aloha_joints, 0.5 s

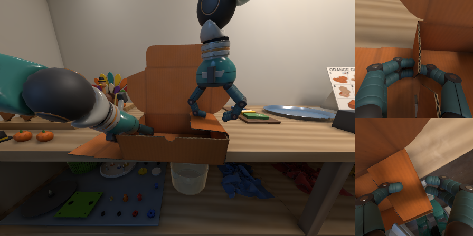R joints 131 37 -127 90 -56 56 -6, 506 -101 984, 11 -11 -99, -46 -89 5, 42, tips 0 -30 129, 12 28 130, -12 29 131. L joints 76 57 -83 118 -159 63 4, 546 119 915, 76 -17 -62, -15 -99 8, 0, tips 0 9 129, 12 -6 128, -12 -7 129. Torso joints 480. Base. Head 0 17. Camera 200 0 1080, 96 0 -29, 0 -100 0
[1.334, 0.998, -1.441, 2.062, -2.771, 1.094, 0.065, 0.00, 0.000, 0.009, 0.129, 0.012, -0.006, 0.128, -0.012, -0.007, 0.129, 2.285, 0.640, -2.224, 1.570, -0.983, 0.979, -0.100, 0.33, 0.000, -0.030, 0.129, 0.012, 0.028, 0.130, -0.012, 0.029, 0.131, 0.480, 0.000, 0.000, 0.000, -0.002, 0.300]

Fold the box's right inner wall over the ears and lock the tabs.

[1.308, 0.990, -1.447, 2.050, -2.825, 1.087, 0.087, 0.00, 0.000, -0.005, 0.119, 0.012, 0.004, 0.123, -0.012, 0.005, 0.123, 2.239, 0.807, -2.188, 1.743, -1.253, 0.731, -0.289, 0.33, 0.000, -0.030, 0.130, 0.012, 0.029, 0.130, -0.012, 0.029, 0.131, 0.478, 0.000, 0.000, 0.000, 0.001, 0.301]
